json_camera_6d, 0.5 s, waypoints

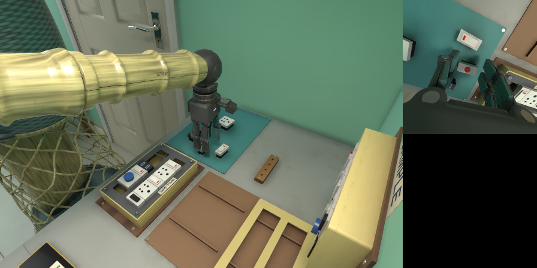R 16 17 737, 4 77 64, -51 56 -65, 50. Camera 1321, -4 -77 -64
{"arm": {"position": [0.016, 0.017, 0.737], "rotation": [0.857, 0.301, -0.418, -0.513, 0.562, -0.649], "gripper": 0.050}}

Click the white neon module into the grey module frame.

{"arm": {"position": [0.018, 0.029, 0.748], "rotation": [0.857, 0.300, -0.418, -0.513, 0.563, -0.648], "gripper": 0.050}}
